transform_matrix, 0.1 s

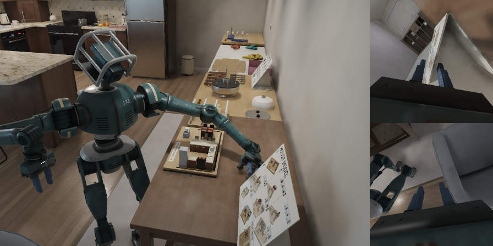R 351 -357 188, 0 1 -100, 61 -79 -1, 39. L 621 442 93, 72 -70 0, 61 62 -49, 30. Base. Camera 1286 -349 855, -75 48 -46, 53 85 1
right matrix: 0.792 0.610 -0.002 0.351 0.610 -0.792 0.007 -0.357 0.003 -0.006 -1.000 0.188; gripper: 0.039
left matrix: -0.342 0.609 0.715 0.621 -0.351 0.623 -0.699 0.442 -0.872 -0.490 0.001 0.093; gripper: 0.030
base: 0.000 0.000 0.000

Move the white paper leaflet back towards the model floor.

right matrix: 0.792 0.610 -0.002 0.351 0.610 -0.792 0.007 -0.358 0.003 -0.007 -1.000 0.188
left matrix: -0.341 0.610 0.715 0.643 -0.351 0.623 -0.699 0.421 -0.872 -0.489 0.001 0.093; gripper: 0.027
